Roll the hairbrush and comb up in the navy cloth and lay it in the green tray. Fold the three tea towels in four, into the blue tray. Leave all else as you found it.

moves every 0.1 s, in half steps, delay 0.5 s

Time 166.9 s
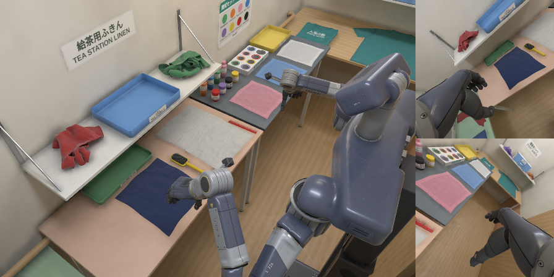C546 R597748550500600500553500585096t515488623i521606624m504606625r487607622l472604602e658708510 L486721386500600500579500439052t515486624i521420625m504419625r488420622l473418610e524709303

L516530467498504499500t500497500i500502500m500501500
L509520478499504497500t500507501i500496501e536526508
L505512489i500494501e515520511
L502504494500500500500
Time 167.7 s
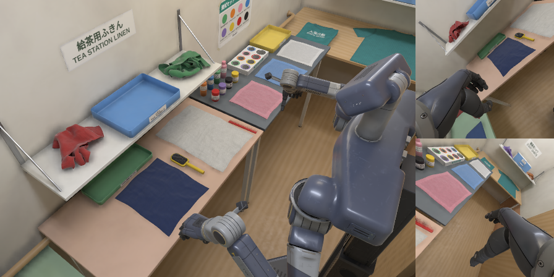C546 R597747550500600500553500585096t515488623i521606624m504606625r487607622l472604602e658708510 L494738370500600500575500433039t515480624i521426625m504425625r488424622l472423610e554727300

B503500500
B510500500
B521500500
B532500500
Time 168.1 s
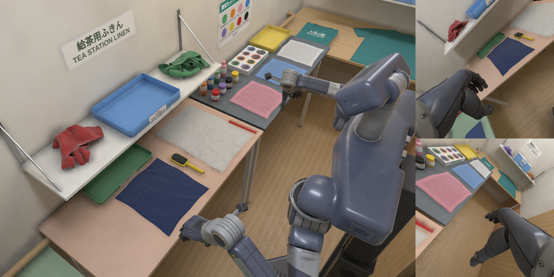C546 R597747550500600500553500585096t515488623i521606624m504606625r487607622l472604602e658708510 L494738369500600500575500434042t515481624i521425625m504425625r488424622l472423610e554728300

R491504505 B541500500
B548500500
B552500500
B554500500
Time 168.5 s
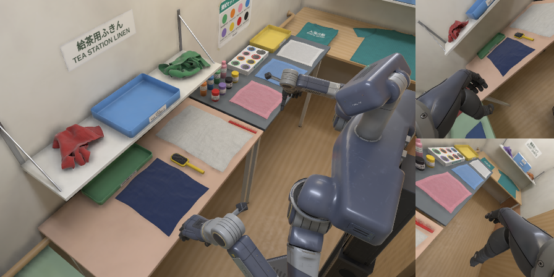C546 R595747551500600500553500585096t515488623i521606624m504606625r487607622l472604602e654708513 L493737370500600500575500433042t515481624i521425625m504425625r488424622l472423610e550728302

B553500500
B550500500
B544500500
B536500500
